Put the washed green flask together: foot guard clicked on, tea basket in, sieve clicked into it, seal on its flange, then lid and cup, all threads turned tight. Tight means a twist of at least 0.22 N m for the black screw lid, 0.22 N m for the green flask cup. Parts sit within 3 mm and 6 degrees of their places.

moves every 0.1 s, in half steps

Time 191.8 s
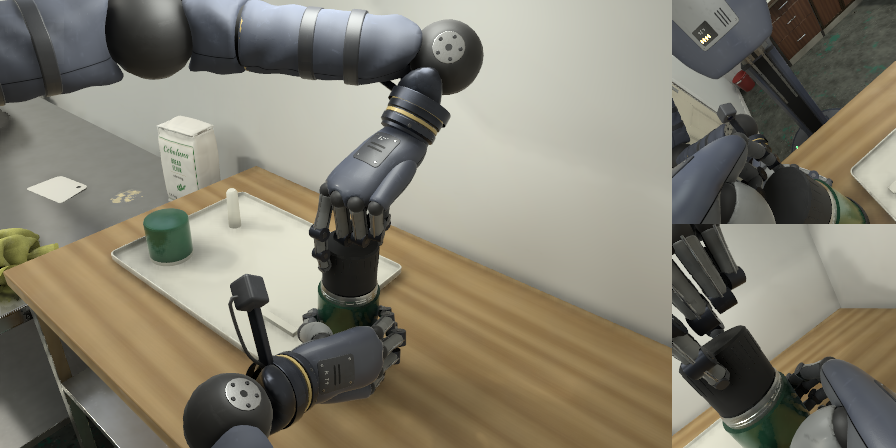C532 R506607370500539592600496502064t521509625i523589625m505588625r488584621l472584609e502601249 L507583372499600500573500569041t514491624i516413626m506455562r490457556l478458551e453531396

L498502500500448500500t501509500i500492500m500501505r500501504l500500503e470498538
L499500498500426500500t501507500i500494500m500502507l501502505
L500500500500408498500i500498500m500502508r500502507l501503506e429498569
L500500498499398498500m500500506l500501503
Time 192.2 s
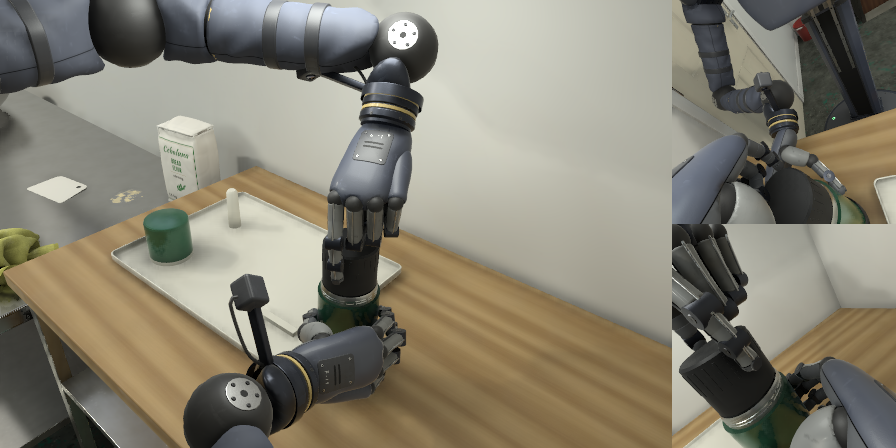C532 R506607370500539592600496502064t521509625i523589625m505588625r488584621l472584609e502601249 L507583372499600501533499594051t515498625i516407626m506457569r490459561l478460556e443531406

L500500498498394500500m500499504r500501505l500500502e413486565
L502502500500394500500m500499503r500500502l500500502
L504500501500396498500r500500502
L502498500499400498500e435450529
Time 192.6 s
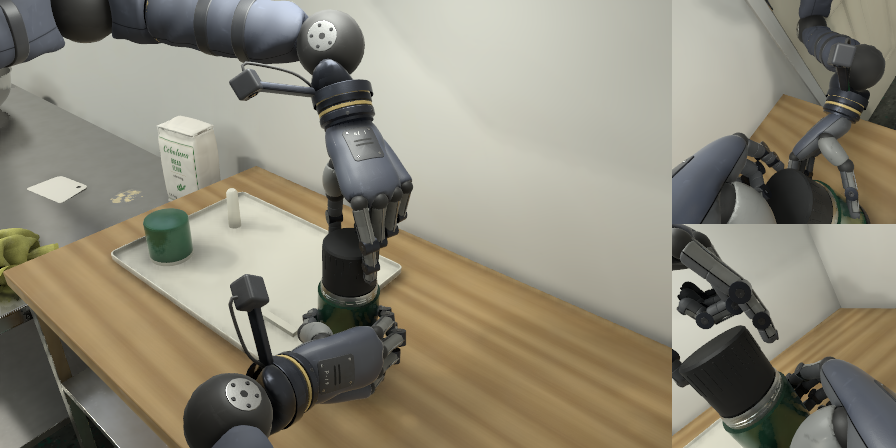C532 R506607370500539592600496502064t521509625i523589625m505588625r488584621l472584609e502601249 L507583371499600501450499587051t515498625i516408626m506456574r490460565l478460559e426527418

L502498500499410498500e451428512
L502498500499422498500l501501501
L502500500500430500500e487424486
L502500500500436500500e501414473
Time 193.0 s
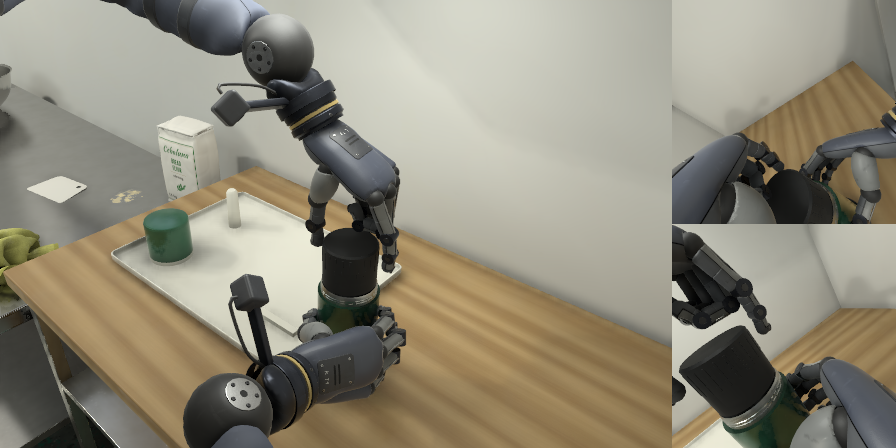C532 R506607370500539592600495502064t521509625i523589625m505588625r488584621l472584609e502601249 L507583372499600500411499546051t515498625i516408626m506456574r490460566l479461560e419512418

L502500500500440500500
L500502500500440502500e510454476
L500502500500436502500e510500494
L503502503500426500500e514538510
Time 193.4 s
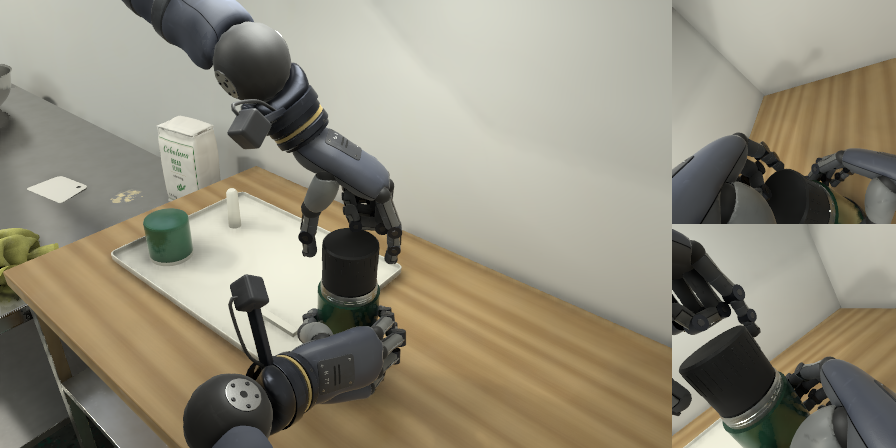C532 R506607370500539592600495502064t521509625i523589625m505588625r488584621l472584609e502601249 L507583371499600500400499502051t515498625i516408626m506456574r490460566l479461560e421502414

L505500505500416498500e531540502
L503500505500404498500
L502500500500398500500
L502500500502394500500e576488443
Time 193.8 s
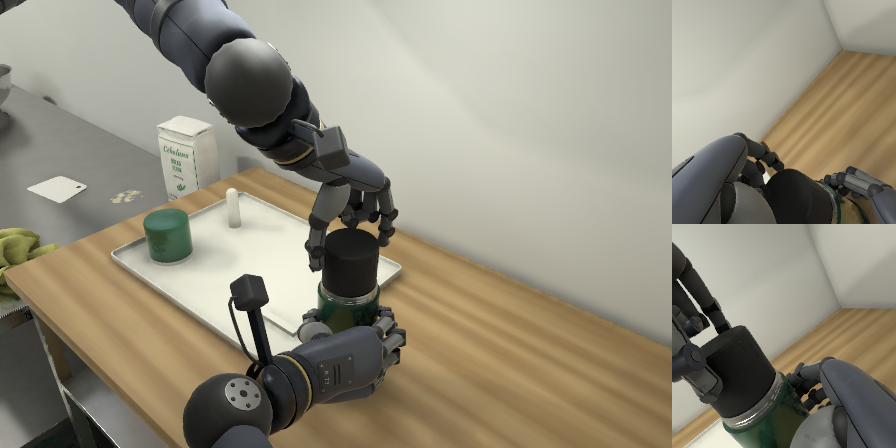C532 R506607370500539592600495502064t521509625i523589625m505588625r488584621l472584609e502601249 L507583372500600499422499437051t515498625i516408626m506456574r490460566l479461560e430507411

L502500500502394500500
L501500502501394502500e574500436
L500502502500394502500
L500502500500406502500e555508444
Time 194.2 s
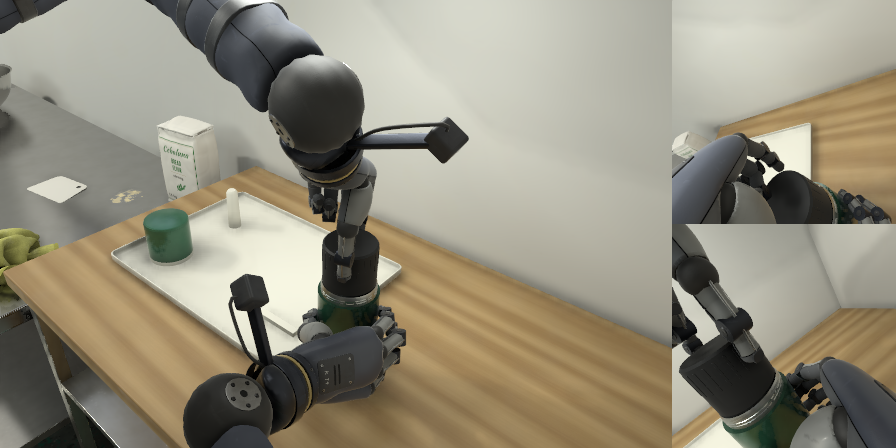C532 R506607370500539592600496502064t521509625i523589625m505588625r488584621l472584609e502601249 L507583372500600500488500401051t515498625i516408626m506456574r490460566l479461560e445507398

L499504498500424502500
L500500500502452500500
Le509500488
hold
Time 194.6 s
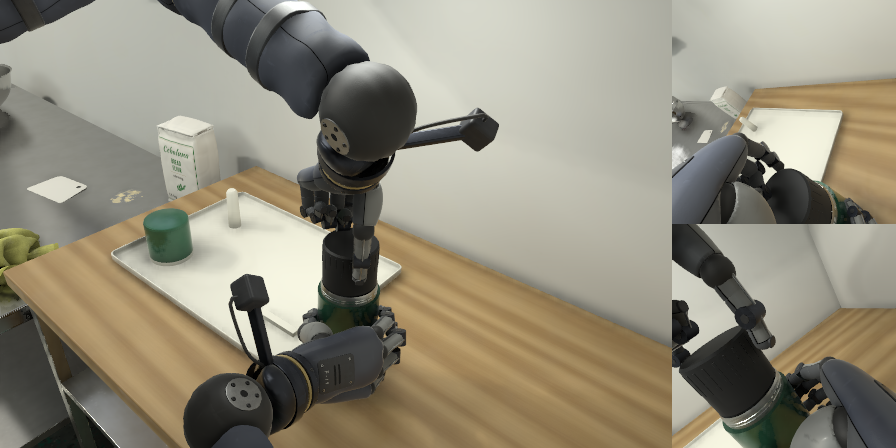C532 R506607370500539592600496502064t521509625i523589625m505588625r488584621l472584609e502601249 L507583372500600501517501401051t515498625i516408626m506456574r490460566l479461560e451509392

hold
Lt500498500i500501500
Lt500496500i500504500
Lt500496500
Lt500496500i500504500
Lt500496500i500504500
Lt500496500
Lt500496500i500504500
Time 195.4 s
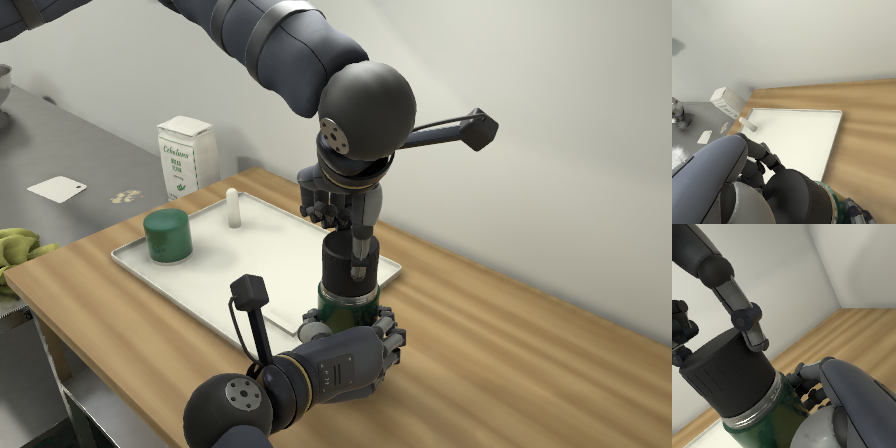C532 R506607370500539592600495502064t521509625i523589625m505588625r488584621l472584609e502601249 L507583372500600500516500401042t515493624i516414626m506456574r490460566l479461560e451508392

Lt500496500i500504500
Lt500501500i499504500
Lt500499500i500501500
Lt500489499i500510499m500500498r500500498l500499499
Lt501479498i502519498m500500497r500500497l500500497
Lt502474496i502524496m500500497l501500497
L500500500500516502500m500500497r500500497l501500497
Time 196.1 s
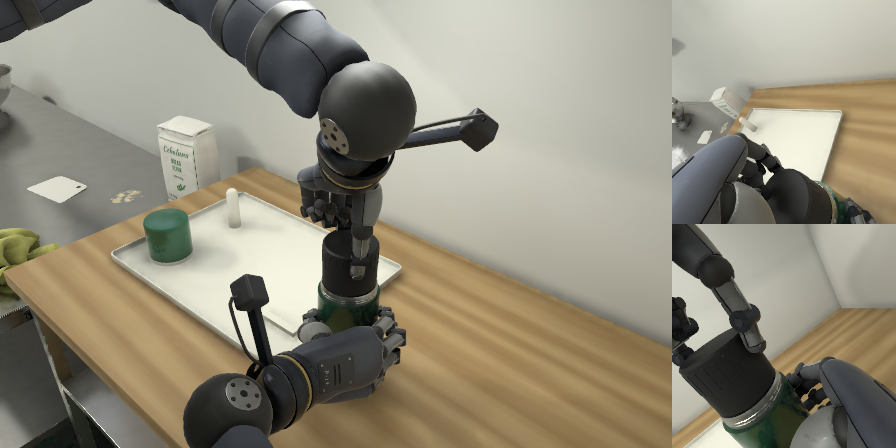C532 R506607370500539592600495502064t521509625i523589625m505588625r488584621l472584609e502601249 L507583372500600500516500401037t515490624i515419626m506456572r490460564l479461558e451508392

L502500500498540501500t501473496i502525495m500500497r500500497l501499497
L502500500498564500500m500500497
L500502500500582498500m500500497r500500497l500500498e455478540
L500502500500596500500m500500497l500500498
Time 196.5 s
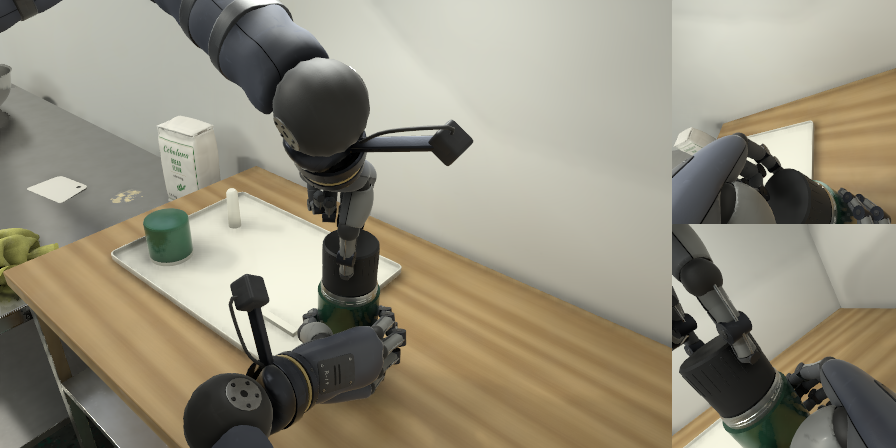C532 R506607370500539592600496502064t521509625i523589625m505588625r488584621l472584609e502601249 L507583372500600500474500403037t515489624i515419625m506456568r490460560l479460554e445506398

L500500500498602500500m500500497r500499497l500500498e432490557
L500502500498604500500
L500502500498604500500m500500497r500499498l500499498e423508559
L500502500500604500500
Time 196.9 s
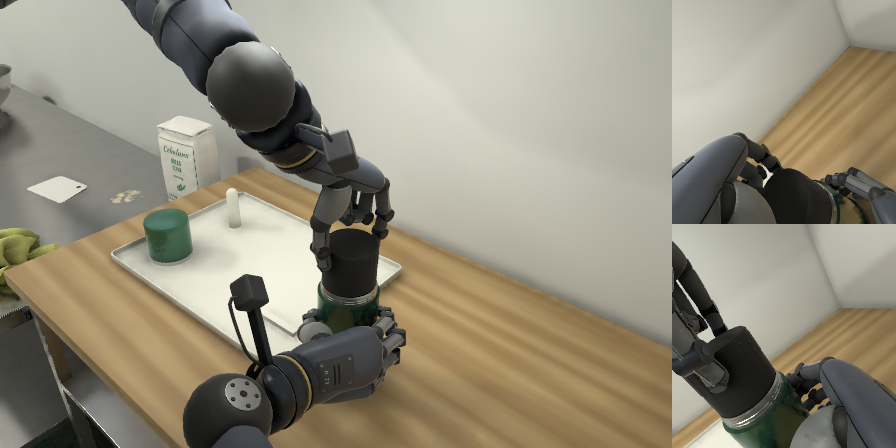C532 R506607370500539592600495502064t521509625i523589625m505588625r488584621l472584609e502601249 L507583372499600500414500448037t515489624i515419625m506456565r490459558l479460552e430505410

L500502500500602500500e436508540
L500502500498590500500t500474496m500499499r499499499l500499499e453498523
L500502502498572501500
L501500502498564500500
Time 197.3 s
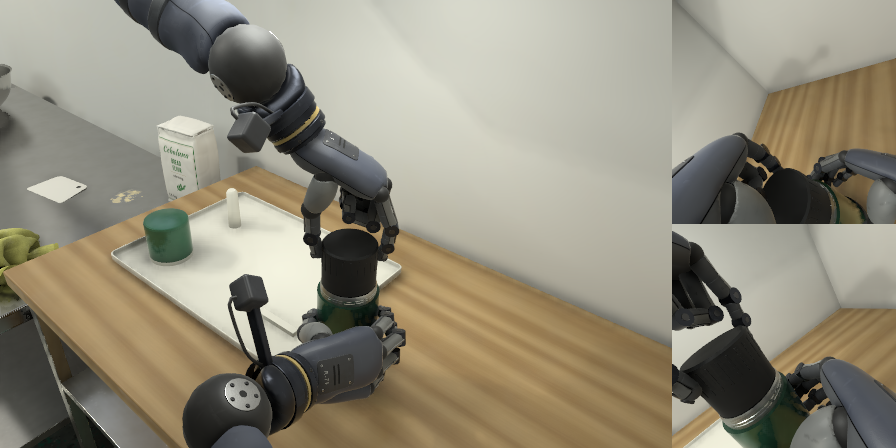C532 R506607370500539592600495502064t521509625i523589625m505588625r488584621l472584609e502601249 L507583372500600501401499511037t515489624i515418625m506455563r490458556l478458551e420506416

L501500502498562500500r500498499e488526515
L501502502498560501500
L502502500498560501500
L500500500498562500500
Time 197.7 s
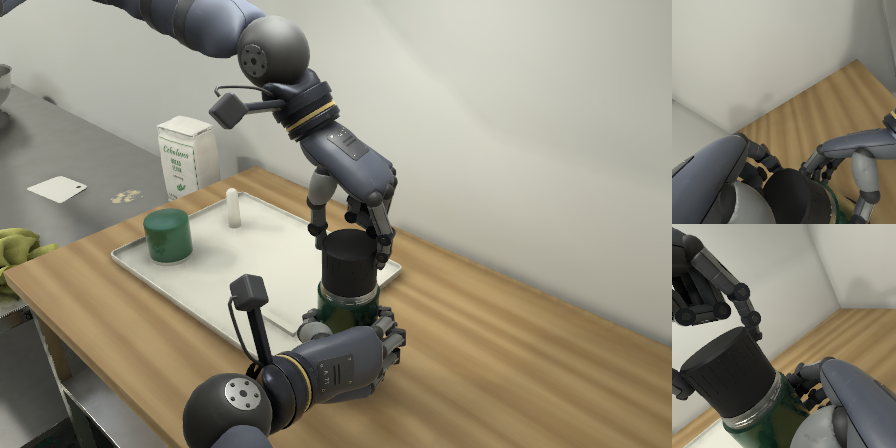C532 R506607370500539592600495502064t521509625i523589625m505588625r488584621l472584609e502601249 L507583372500600500415500553037t515489624i515418625m506455563r490457556l478458550e419515419

L500502502500570500500e515560506
L500502502500582500500
L502502500500594500500e554552481
L501502502500602500500
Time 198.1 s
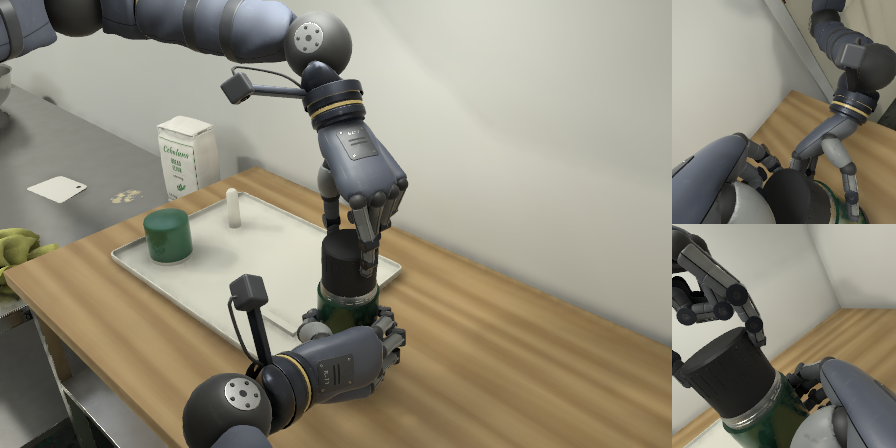C532 R506607370500539592600495502064t521509625i523589625m505588625r488584621l472584609e502601249 L507583372500600500459500591037t514489624i515418625m506455563r490457555l478458550e425527418

L500502502500606500500e580528454
L500502500500606500500
L500502500500600500500e580502438
L500502502500588500500
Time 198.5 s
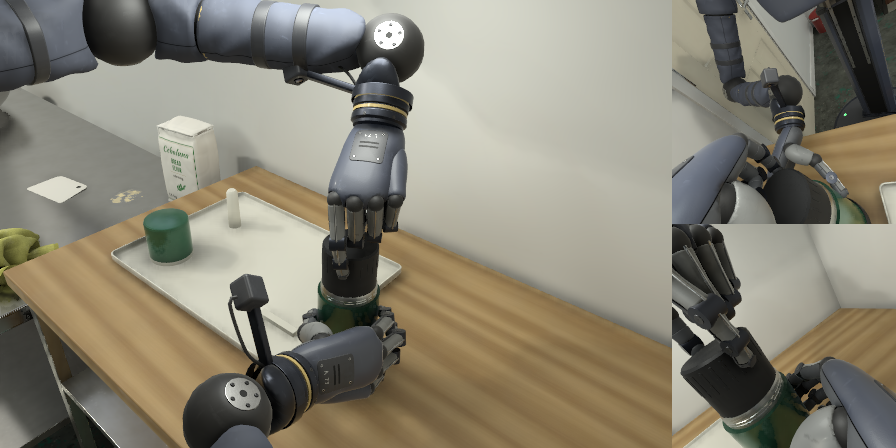C532 R506607370500539592600495502064t521509625i523589625m505588625r488584621l472584609e502601249 L506583372500600499532501595037t516489624i514418625m506455563r490457555l478458550e442531407

L500500502502574500500
L500500502502560500500t497474495i504526495
L500502502502548500500
L500500502500538502500t493474495
